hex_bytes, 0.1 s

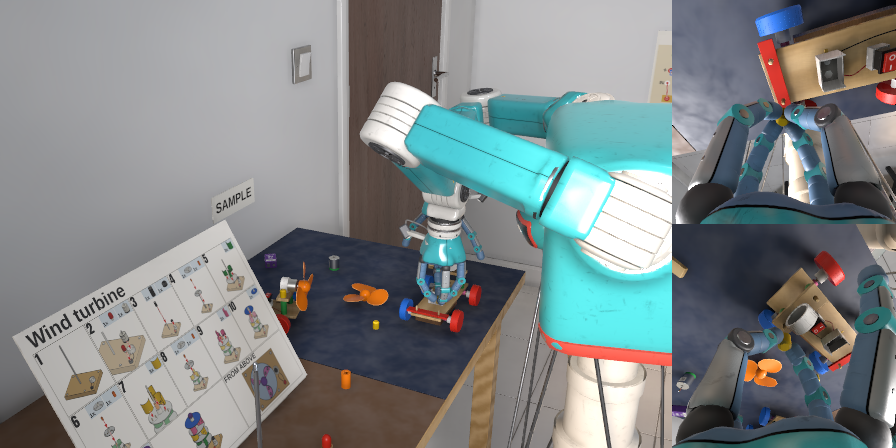R 210 578 1304, 1 100 0, -46 0 -89, 8, tips 0 -10 123, 79 0 120, 0 11 123, -79 0 120. L 188 610 1164, -1 100 0, -4 0 100, 8, tips 0 10 123, 12 0 123, 0 -11 123, -10 0 123. Base. Camera 689, 0 37 93, 100 1 0

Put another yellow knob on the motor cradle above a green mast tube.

801804840800800800FFF8008008008008008008008008008008008007FC7FE840800800800FFF800800800800800800800800800800800800800800800
